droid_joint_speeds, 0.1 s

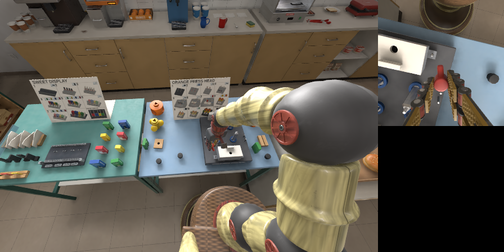R joints -12 -7 40 116 2 30 -13, 409 84 163, 1 2 -100, -39 92 1, 26. Torso joints 256. Base. Camera 44 197 933, 54 3 -84, 6 -100 0

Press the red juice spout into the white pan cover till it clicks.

[0.57, -0.21, -0.04, 0.20, -0.03, 0.04, -0.03, 0.88, 0.000, 0.000, 0.000, 0.00]
